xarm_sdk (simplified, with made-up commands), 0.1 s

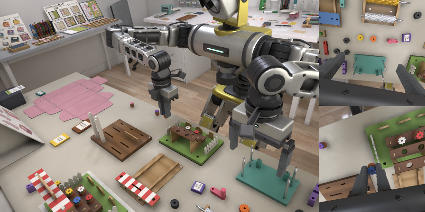R 328 -58 109, 0 -1 -100, -5 100 -1, 17. L 380 344 197, 0 0 -100, 0 -100 0, 110. Base. Camera 770 544 617, -48 -69 -54, -77 63 -12
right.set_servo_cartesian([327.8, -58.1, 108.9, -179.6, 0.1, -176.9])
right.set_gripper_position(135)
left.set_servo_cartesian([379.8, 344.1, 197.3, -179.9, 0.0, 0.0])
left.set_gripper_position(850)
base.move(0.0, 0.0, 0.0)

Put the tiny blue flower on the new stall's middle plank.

right.set_servo_cartesian([321.7, -6.9, 119.9, -179.8, 0.0, -175.2])
right.set_gripper_position(3)
left.set_servo_cartesian([379.9, 343.8, 197.5, -180.0, 0.0, 0.0])
base.move(-0.1, 0.0, 0.0)
